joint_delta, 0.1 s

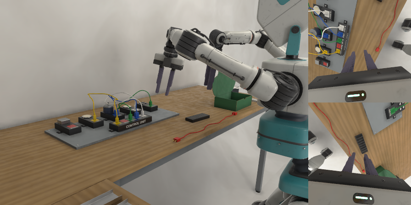R joints 124 28 -105 98 -76 94 18, 478 -154 212, 21 -19 -96, 71 -64 28, 35. L joints 118 22 -105 74 -74 90 -19, 563 138 211, 17 7 -98, -91 -36 -18, 35. Torso joints 278. Base. Camera -146 1133 474, 59 -77 -25, -79 -61 3

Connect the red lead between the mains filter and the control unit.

R500503499500501504494500 L501496498501499504500500
